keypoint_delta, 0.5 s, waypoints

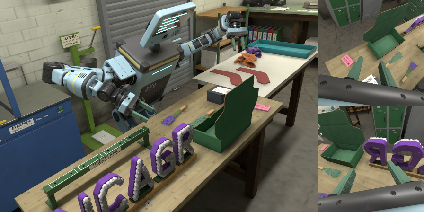R -93 587 1021, 84 50 -21, -25 0 -97, 81. L 429 461 1498, 2 72 -69, -100 -1 -3, 40. Base. Camera 829, -4 47 88, 100 7 0

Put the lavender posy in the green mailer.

R481561496490490537537489556 L500501500500499500500499500 B500500500
